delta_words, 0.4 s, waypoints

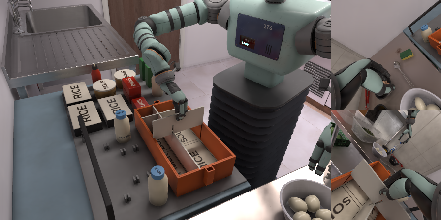R 46 499 656, 6 99 -10, 53 -12 -84, 0, tips 14 37 103, 18 47 105, 3 46 105. L 319 398 364, 0 100 0, 71 0 71, 19, tips 13 -23 105, 18 -55 105, 3 -55 105. Base. Camera 649, 0 59 81, 100 0 0

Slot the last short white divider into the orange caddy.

R right 1 down 23 away 1 cw 1 tipleft 1t502538472i497470480m501484490 L right 0 open 1t500500500i500500500m500500500
